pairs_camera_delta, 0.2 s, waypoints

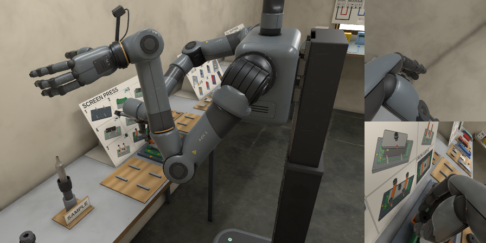R -154 67 1298, 3 87 48, 42 -45 79, 17, tips 17 29 123, 25 63 124, 6 62 124, -14 43 57. L -296 -129 666, -93 2 36, 28 -61 75, 96, tips 17 13 122, 29 -106 123, 6 -107 125, -18 -107 121. Base. Camera 1545, -3 -88 -48

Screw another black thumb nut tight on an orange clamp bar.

R: position x=+2 y=-1 z=+2 rotation rx=+0.2 ry=+6.6 rz=+3.6 grip=-14 thumb thumb_x=+2 thumb_y=+16 thumb_z=-5 index index_x=-1 index_y=-9 index_z=-2 middle middle_x=+0 middle_y=-6 middle_z=-3 ring ring_x=+0 ring_y=-1 ring_z=+1 | L: rotation rx=+0.0 ry=+0.0 rz=+0.1 | base forward=+0 left=+0 turn_left=+0.0
